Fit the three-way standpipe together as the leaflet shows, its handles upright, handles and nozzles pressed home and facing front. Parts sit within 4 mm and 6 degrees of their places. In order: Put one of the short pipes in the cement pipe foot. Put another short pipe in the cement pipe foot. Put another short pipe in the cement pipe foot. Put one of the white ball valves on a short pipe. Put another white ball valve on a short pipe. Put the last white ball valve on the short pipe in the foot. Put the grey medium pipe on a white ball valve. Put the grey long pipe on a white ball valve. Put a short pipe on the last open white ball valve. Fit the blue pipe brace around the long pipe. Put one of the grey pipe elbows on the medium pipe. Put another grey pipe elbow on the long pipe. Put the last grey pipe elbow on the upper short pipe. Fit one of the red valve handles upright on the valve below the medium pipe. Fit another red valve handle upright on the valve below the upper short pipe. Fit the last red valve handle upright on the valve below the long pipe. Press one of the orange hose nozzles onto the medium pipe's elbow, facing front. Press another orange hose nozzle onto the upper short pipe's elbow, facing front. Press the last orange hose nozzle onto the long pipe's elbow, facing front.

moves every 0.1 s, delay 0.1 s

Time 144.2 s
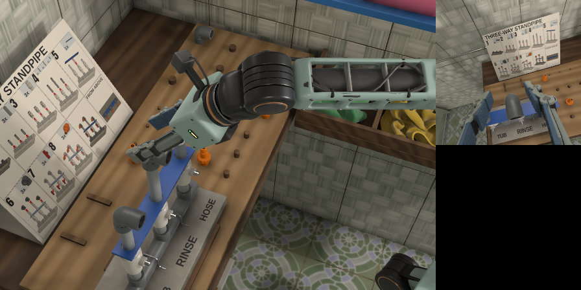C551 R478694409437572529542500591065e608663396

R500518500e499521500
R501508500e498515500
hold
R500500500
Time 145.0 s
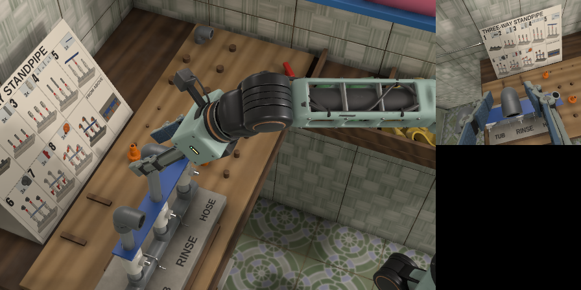C551 R478700409437572529542500591065e607669396

R470496533500502500500
R471499541501502501500
R476504547502503502500
R483510550502504503500
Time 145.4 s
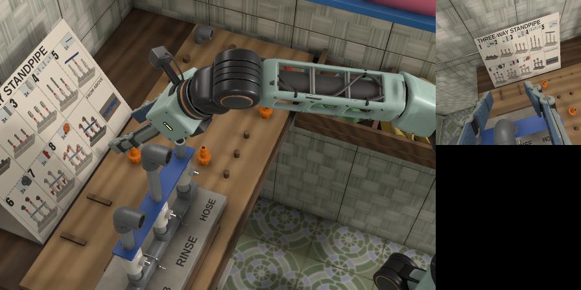C551 R467698422438572531544500590065e594675400

R492514550502504504500
R498518551502504504500
R502520549503504503500
R505522549503504503500
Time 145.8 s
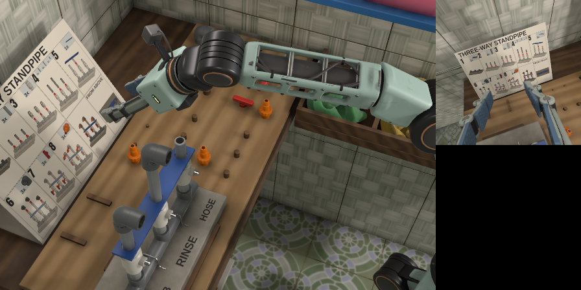C551 R463705447437568537550499587065e592677408

R507523547502504504500
R509524548502504504500
R510525547503504504500
R510524546502504503500
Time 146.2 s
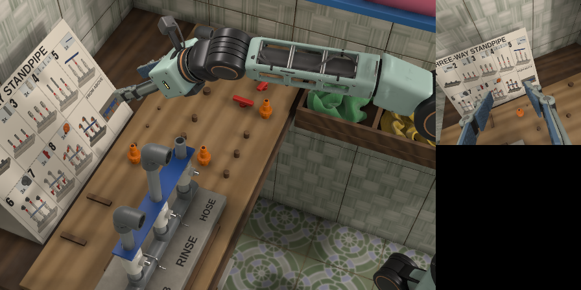C551 R466714465436564543555499584065e595676411

R510523546502504503500
R511525548502504502500
R511525547502504502500
R512524548501504502500
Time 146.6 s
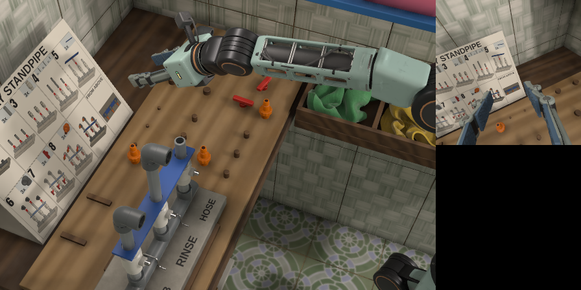C551 R471725485436559548559498581065e596677416

R513523546501503502500
R514524546501503501500
R514524546501503501500
R513524546501503501500
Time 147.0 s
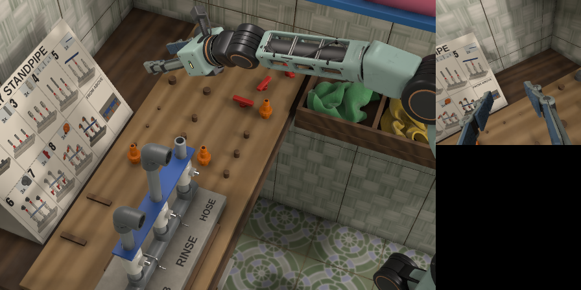C551 R477735505437557553563499577065e595680424

R515524547500503501500
R515524546500503500500
R516523546500503500500
R516523545500502500500
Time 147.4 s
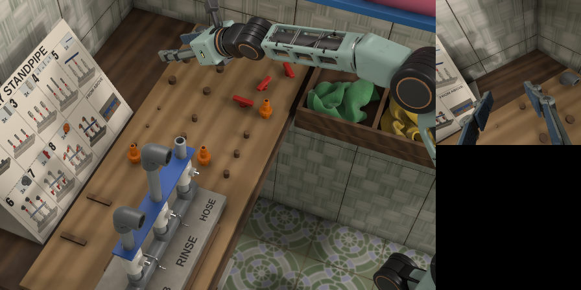C551 R484746526439556555567499575065e595686435

R517523545500502500500
R516523545500502500500
R516524546500503500500
R516523545500503500500
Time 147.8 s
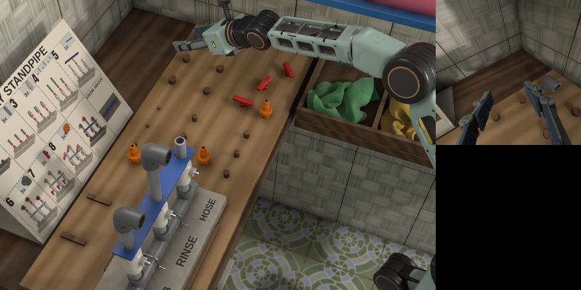C551 R492757548441557557569499572065e596698451

R515523544500502500500
R515522542500502500500
R512517533
R508511521500501500500
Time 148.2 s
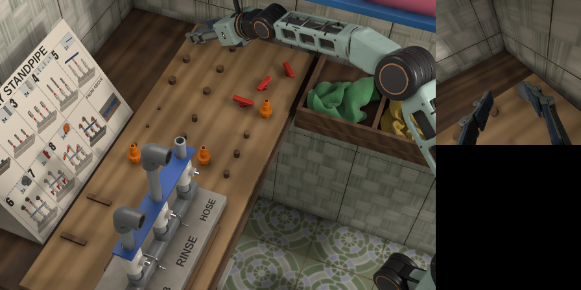C551 R498766564443557559571499570065e597708461

R504504510
hold
hold
hold
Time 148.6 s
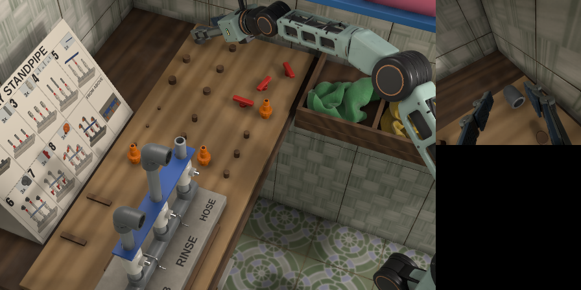C551 R501769570443558559572499569065e598713464

hold
hold
R497508503
R494515507
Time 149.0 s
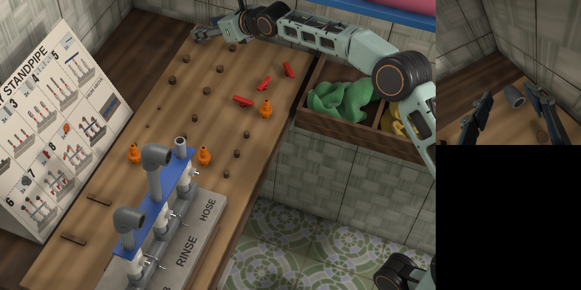C551 R501769570443557559572499569065e598713464

R492520508
R492517508
R494513506
R496509504
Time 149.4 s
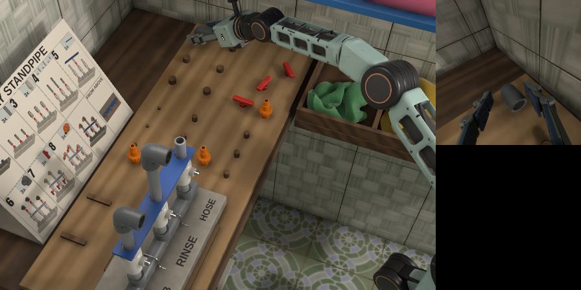C551 R497777574444558559572499569065e594723467

R498504502
hold
hold
R500500500500500500460
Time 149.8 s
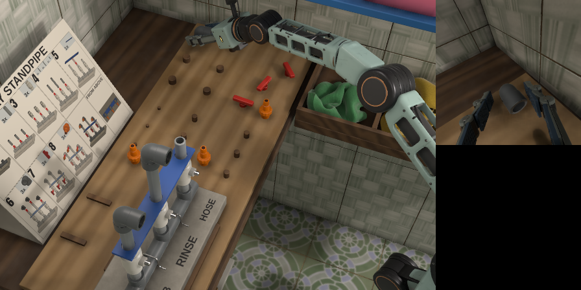C551 R497778574443557559572499569065e593725467

R500500500500500500460
R500500500500500500460
R500500500500500500460
R497501498500500501460
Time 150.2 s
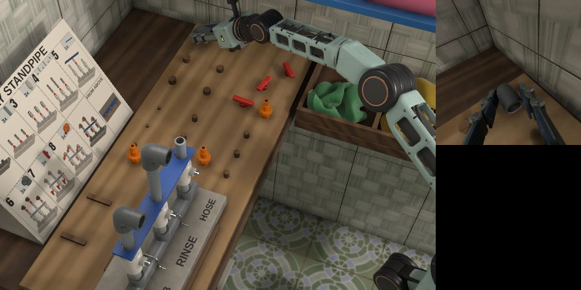C551 R498778575444557559572499569040e593724467

R498502500500500500465
hold
hold
hold
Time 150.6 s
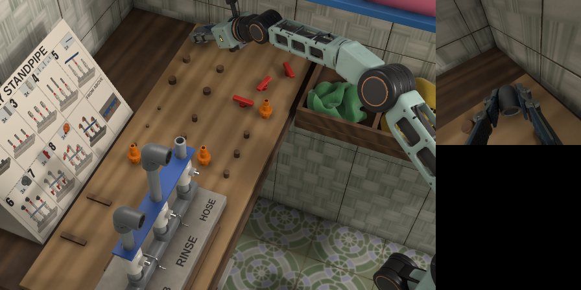C551 R496778574443557559572500569032e593724467

hold
R500488500
R500474497
R500466484500499500500
R499471469500497500500
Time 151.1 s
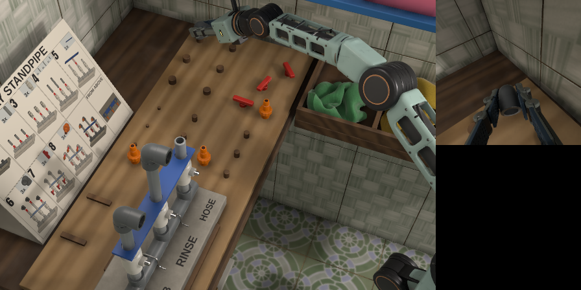C551 R496771573443557559572500570032e593722466

R499481456500496500500
R499491449499495500500
R499497446499494500500
R499500446499494499500
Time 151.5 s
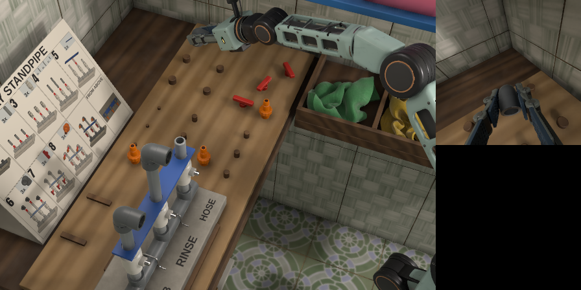C551 R496764554439557556567500574032e599703458

R499503446499494499500
R499505445499494500500
R499506448499496500500
R498507448499497499500
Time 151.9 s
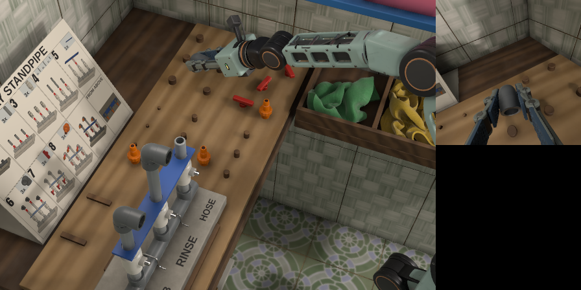C551 R495765530435557550561500579032e603690447

R497508449499498499500
R498508452499498500500
R498506464
R499504475
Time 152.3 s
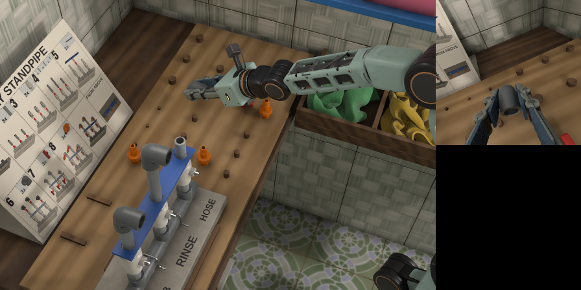C551 R494769509433557547558501581032e600682433

R499502487
hold
hold
hold
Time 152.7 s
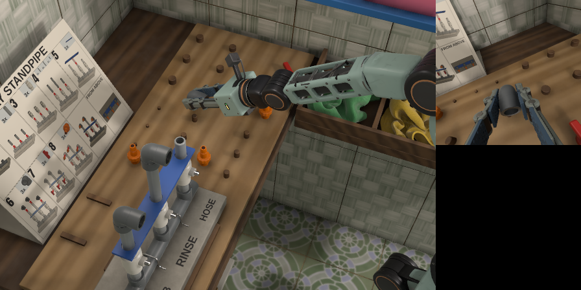C551 R493769504433558547558501581032e598680427

hold
R500498500
R500494500e497493497
R500488500e497487497
R500484499e498483499
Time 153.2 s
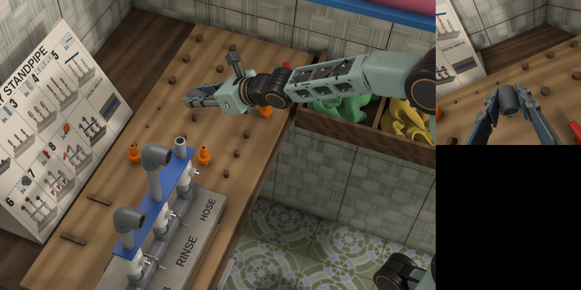C551 R493767504433558547558501581032e598679427

R500481500e500481500
R500477500e501479500
R500473501e503478499
R500475500e502479500
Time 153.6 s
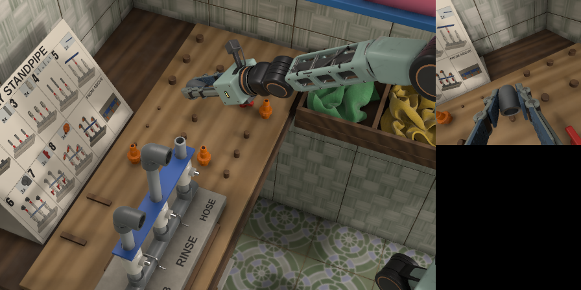C551 R493758504433558547558501581032e598671427

R500480500e500480500
R500481500e499480500
R500480499e500480500
R500480500e500480500
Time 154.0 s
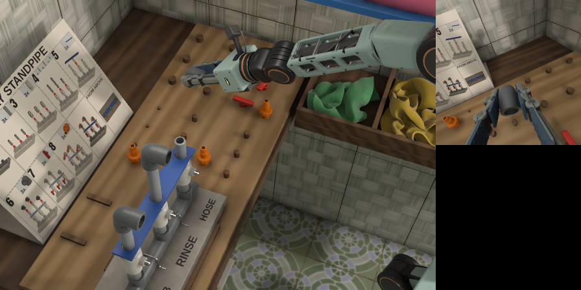C551 R493749504433558547558501581032e599662427

R500481500e500480500
R500481500e499480500
R500479500e500480500
R500480500e500480500
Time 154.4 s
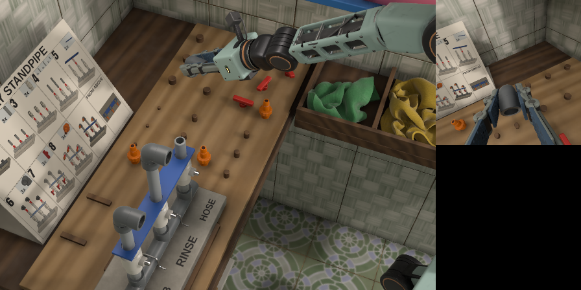C551 R493740504433558547558501581032e599653427

R500480500e500480500
R500480500e500480500
R500480500e500480500
R500480500e500480500
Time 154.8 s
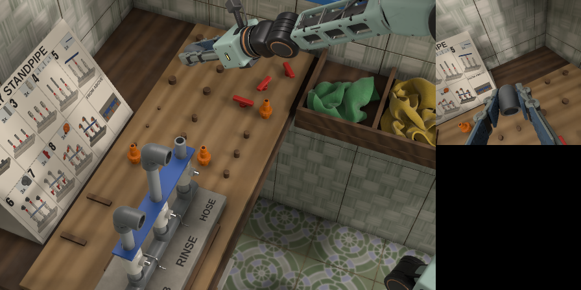C551 R493731504434558547558501581032e599644427

R500481500e499480500
R500480500e499479500
R500479500e500479500
R500479500e500479500
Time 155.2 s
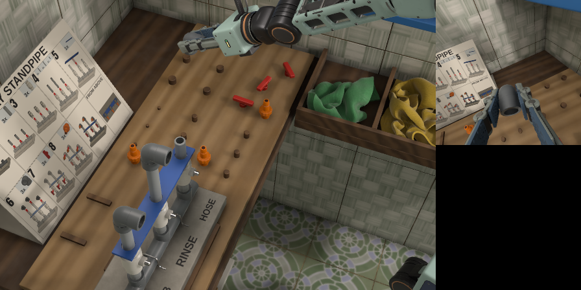C551 R493722504433558547558501581032e598635427

R500478500e501479500
R500479500e500479500
R500479500e500479500
R500480500e500479500
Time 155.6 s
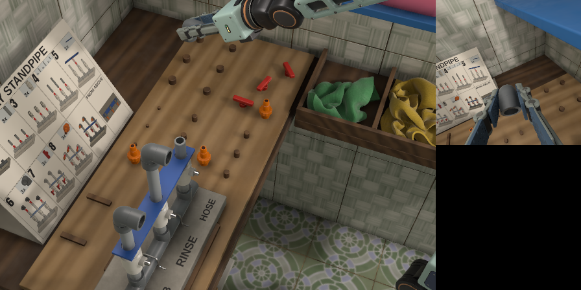C551 R493712504433558547558501581032e599623427

R500482500e499480500
R500484500e497481500
R500489500e497485500
R500494500e499492500
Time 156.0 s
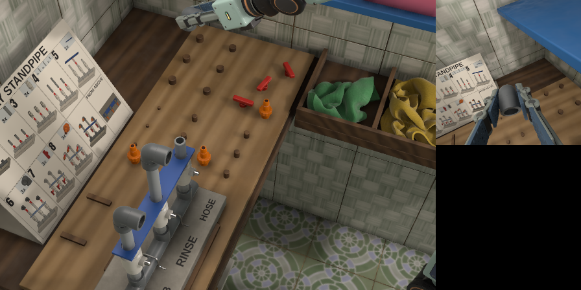C551 R493705504433558547558501581032e598617427

Re501498500
hold
R501498500
hold
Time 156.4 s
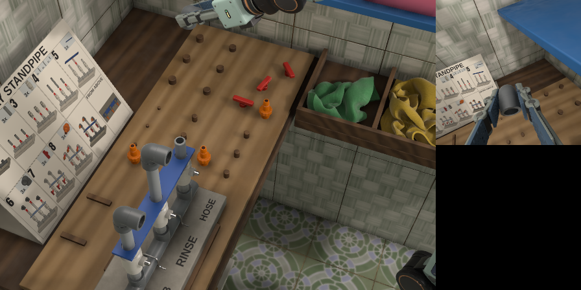C551 R493705504433558547558501581032e598615427

R500499500
R500499495
R500498482500499500500
R500497468500498500500
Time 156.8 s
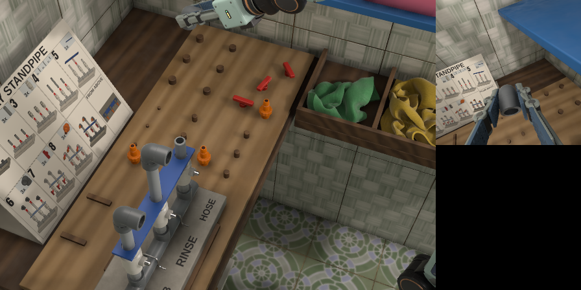C551 R493704503433558547558501581032e598615426

R499496457500498500500
R498497450500497500500
R499497449500496500500
R499499450500496499500
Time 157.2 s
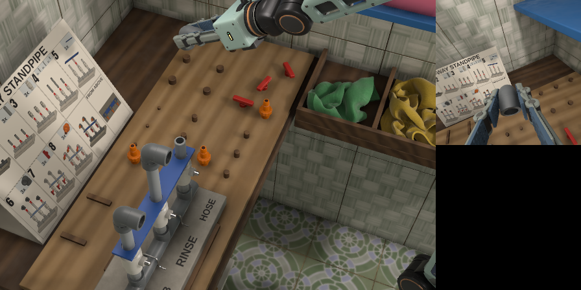C551 R492703483431557544555501584032e598611414

R499500449499496499500
R498500449499496500500
R499501449500496500500
R499502450500496500500
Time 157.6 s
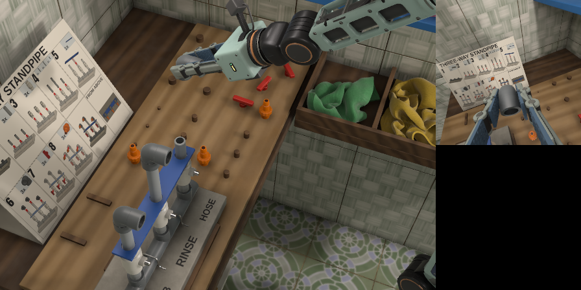C551 R492703461429558540550502587032e600607401

R498503450500496500500
R498506452499496500500
R498514458499497499500
R498520468500497500500
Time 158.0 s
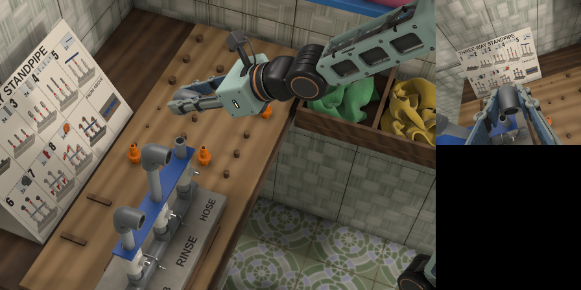C551 R491705440427558535545502590032e602607389

R498521484
R499516495
R500509500499500499500
hold
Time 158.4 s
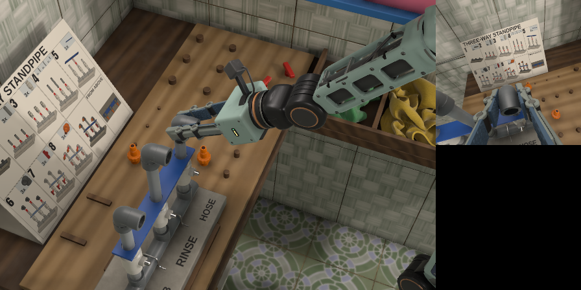C551 R490713434426558534543502590032e597609385

hold
hold
R499504499
R499508499
R499510499
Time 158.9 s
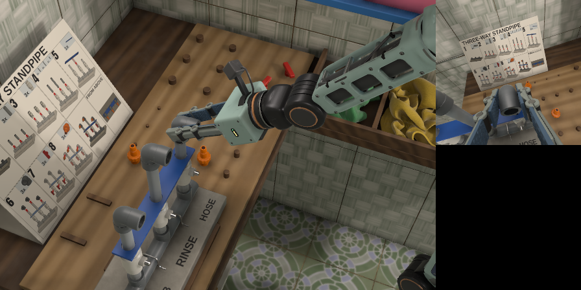C551 R490714434426559534543502590032e597609385

R500509500
R500508500
R500509499
R500511499
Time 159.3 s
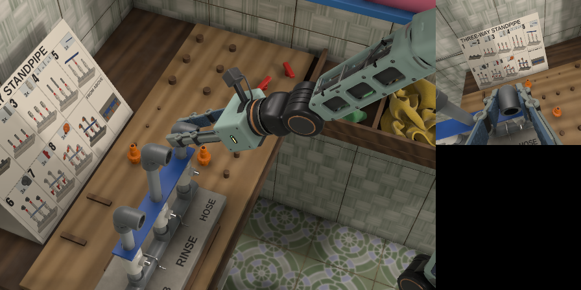C551 R489718434426559534543502590032e593611385

R499510500
R500506500
hold
hold
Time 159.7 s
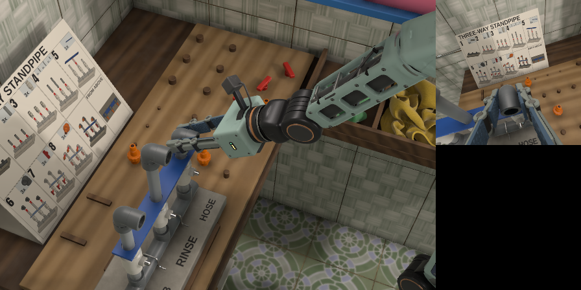C551 R489722434426559534543502590032e590613385

hold
R499500500500500500518
hold
hold
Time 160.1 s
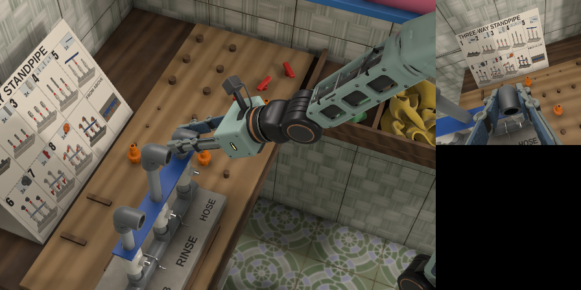C551 R489722433426559534543502590032e590613385

hold
hold
hold
R500497500
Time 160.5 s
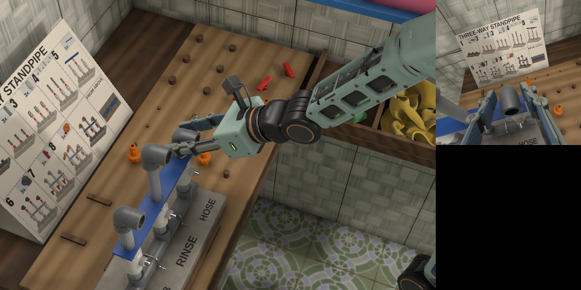C551 R489722433426559534543502590050e590613385

R500484500
R500470501500500499500
R502460506501499498500
R503460512503497497500
